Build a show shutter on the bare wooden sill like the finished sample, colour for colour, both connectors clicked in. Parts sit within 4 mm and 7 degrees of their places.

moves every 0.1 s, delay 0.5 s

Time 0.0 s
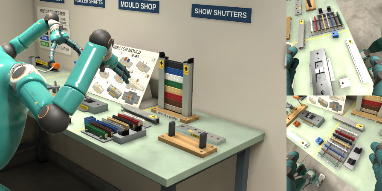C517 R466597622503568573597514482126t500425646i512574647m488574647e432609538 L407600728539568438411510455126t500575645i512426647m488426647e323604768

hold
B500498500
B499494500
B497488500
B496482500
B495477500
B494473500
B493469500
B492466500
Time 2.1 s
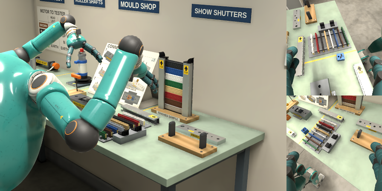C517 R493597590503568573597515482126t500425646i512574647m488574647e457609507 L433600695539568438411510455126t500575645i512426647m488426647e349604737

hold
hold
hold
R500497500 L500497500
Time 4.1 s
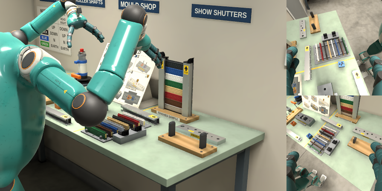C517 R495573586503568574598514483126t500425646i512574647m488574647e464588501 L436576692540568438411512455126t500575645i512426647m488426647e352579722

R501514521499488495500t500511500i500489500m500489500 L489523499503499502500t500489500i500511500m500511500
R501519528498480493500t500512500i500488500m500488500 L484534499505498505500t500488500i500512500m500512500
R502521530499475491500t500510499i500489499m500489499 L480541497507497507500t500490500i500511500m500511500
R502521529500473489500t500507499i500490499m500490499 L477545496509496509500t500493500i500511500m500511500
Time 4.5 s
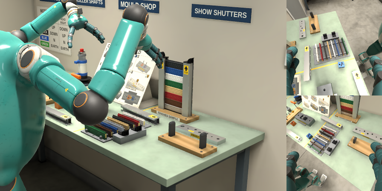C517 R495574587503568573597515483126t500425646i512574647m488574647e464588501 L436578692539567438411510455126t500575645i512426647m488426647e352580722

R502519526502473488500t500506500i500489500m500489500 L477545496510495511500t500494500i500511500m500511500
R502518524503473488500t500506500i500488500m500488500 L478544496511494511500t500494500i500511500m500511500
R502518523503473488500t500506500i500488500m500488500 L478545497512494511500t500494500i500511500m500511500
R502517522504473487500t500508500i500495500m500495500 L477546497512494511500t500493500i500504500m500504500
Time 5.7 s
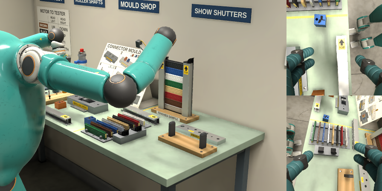C517 R496598618462571559557468576071t500454646i512542647m488542647e485581522 L409633689516596477421499439073t500547646i512457647m488457647e330595723

R501516522508475486500
R501516523508476485500 L500500500
R500516524509476485500
R500516524508475485500
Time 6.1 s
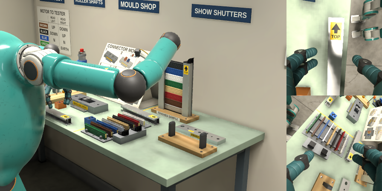C517 R496604626456573552522452585071t500454646i512542647m488542647e490581529 L402647688510599489426500433064t500542646i512461646m488461646e328600722

R500516524508475485500
R500516525507475485500
R500517526507475485500
R499516527507476485500
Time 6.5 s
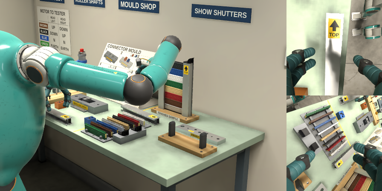C517 R496611636453576545479442579070t500456646i512543647m488543647e495588543 L401649688509599491426500433069t500544645i512458646m488458646e328601721

R499516528506476485500
R499517529505475485500
R499517530504475485500
R498518532503475484500
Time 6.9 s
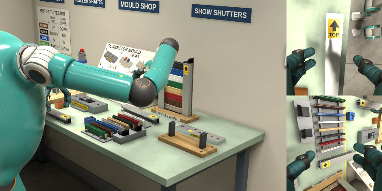C517 R496620648455582535436443552070t500456646i512543647m488543647e498595561 L401649688509599491426500433069t500544645i512458646m488458646e328601721

R498518533502474484500
R498518535501474485500
R497519537500475485500
R497520539499475485500
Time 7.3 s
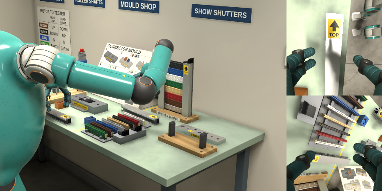C517 R496627660462589526412457519070t500456646i512543647m488543647e498597576 L401649688509599491426500433069t500544645i512458646m488458646e328601721

R496520541498474485500
R496520542496475485500
R496520541495476486500
R496516531495481489500
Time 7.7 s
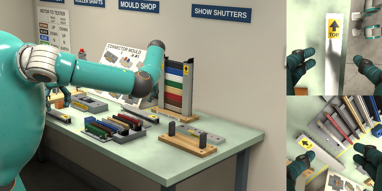C517 R495636675475596515404478481070t500456646i512543647m488543647e494596595 L401649688509599491426500433069t500544645i512458646m488458646e328601721

R497510519496487492500
R499505508498493496500
hold
hold
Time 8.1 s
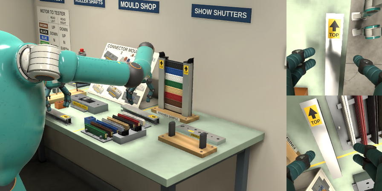C517 R494644691490599505413494451070t500456646i512543647m488543647e488594612 L401649688509599491426500433069t500544645i512458646m488458646e328601721

hold
hold
hold
R500509501t500505500i500495500m500495500 L501508497501499500500t500495500i500505500m500505500
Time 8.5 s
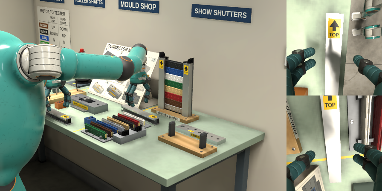C517 R493648698499600499423498436070t500456646i512543647m488543647e479591625 L401649688509599491426500433069t500544645i512458646m488458646e328601721

R500519502500500499500 L503517495501499501500
R499523501t500505500i500495500m500495500 L503521496t500495500i500505500m500505500
R500521501t500505500i500495500m500495500 L503520498t500495500i500505500m500505500
R500520501t500505500i500495500m500495500 L502518498t500495500i500505500m500505500
R500518500t500505500i500495500m500495500 L501516498t500495500i500505500m500505500
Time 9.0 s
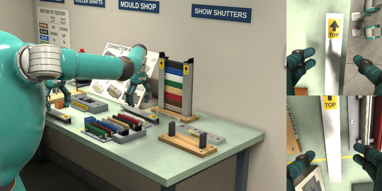C517 R493649698499600499423499437068t500457646i512542647m488542647e479591625 L401650687509599491426501432068t500543645i512458646m488458646e328602721

R500511500t500505500i500495500m500495500 L500510499t500495500i500505500m500505500
R500503500t500505500i500495500m500495500 L500503500t500495500i500505500m500505500
Rt500505500i500495500m500495500 Lt500495500i500504500m500504500
Rt500505500i500495500m500495500 Lt500495500i500504500m500504500
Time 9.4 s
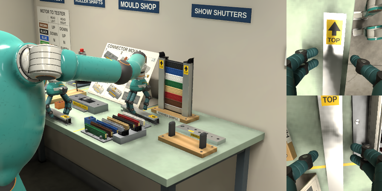C517 R493658699500600499423499437055t500463646i512536647m488536647e476595626 L403659686508599491426500432055t500537645i512465646m488465646e329606719

Rt500505500i500495500m500495500 Lt500495500i500504500m500504500
Rt500506500i500495500m500495500 Lt500495500i500504500m500504500
Rt500505500i500495500m500495500 Lt500495500i500504500m500504500
Rt500505500i500495500m500495500 Lt500495500i500504500m500504500
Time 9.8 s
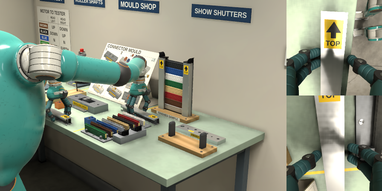C517 R493661698500600499423499437044t500469646i512530647m488530647e476597626 L403661686508599491426500432043t500531646i512470646m488470646e329607719

Rt500505500i500495500m500495500 Lt500495500i500504500m500504500
R500498500t500501500i500495500m500495500 Lt500495500i500504500m500504500
R500488500t500502500i500499500m500499500 Lt500501500i500499500m500501500
R500475500500499499500t500513495i500491497m500491497 Lt500489496i500508498m500508498
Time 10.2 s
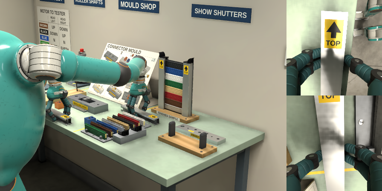C517 R493661698500600499423499437033t500475646i512525647m488525647e476597626 L403661686508599491426500432034t500525646i512474646m488474646e329607719

R502463498502497493500t500525489i500482493m500483493 Lt500477489i500517494m500517494
R504457494503495486500t500531483i500476489m500476489e522484481 Lt500469484i500524491m500524491
R508457487504492480500t500529485e525483475 Lt500472486m500525490
R512461482504490475500i500476490m500476490 Li500524491
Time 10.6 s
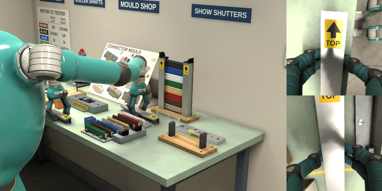C517 R493659698500600499423499437027t500477646i512521647m488521647e476596626 L403661686508599491426500432028t500522646i512477647m488477646e329607719

R514467479503489473500 Li500524490m500526489
R514473478502488473500
R514477477500487474500
R515480475499486474500
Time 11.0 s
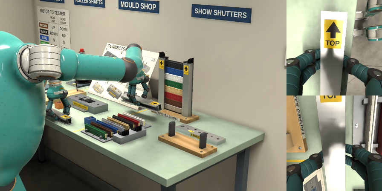C517 R496642696519598504429517431021t500482644i512520646m488520646e485590619 L403661686508599491427500432022t500517644i512478646m488477647e329607719

R515482474498486474500
R515484473496487474500
R515486472495487474500
R516487471494486474500
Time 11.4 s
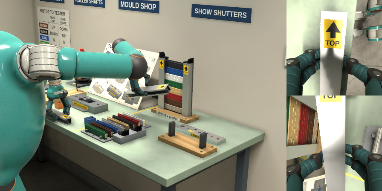C517 R502630688551585514451541423021t500482644i512520646m488520646e491585609 L403661686509599491427500432022t500517644i512478646m488477647e329607719

R516489469493486475500
R516490467492486475500
R516491465492487475500
R516491463491486476500 Lt500475488m500527488
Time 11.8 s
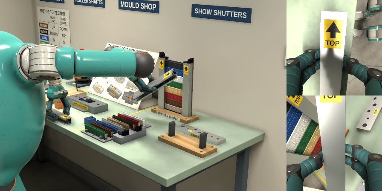C517 R510622676576560524487551415021t500482644i512520646m488520646e497580597 L403661686509599491427500432022t500517644i512478646m488477647e329607719

R516492460490485476500
R516494456490485476500
R514496452491485479500
R512498451493485483500
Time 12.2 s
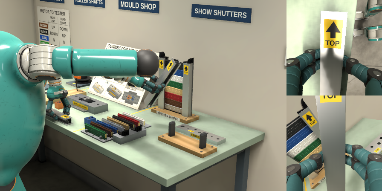C517 R518616661588528539528537411021t500482644i512520646m488520646e501575576 L403661686509599491427500432022t500517644i512478646m488477647e329607719

R508501460495487489500
R505503472497491495500
R503502486498495498500
hold
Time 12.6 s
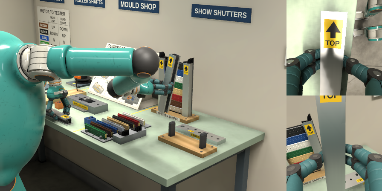C517 R525613642582506556556510418021t500482644i512520646m488520646e498568551 L403661686508599491427500432022t500517644i512478646m488477647e329607719

hold
hold
hold
hold
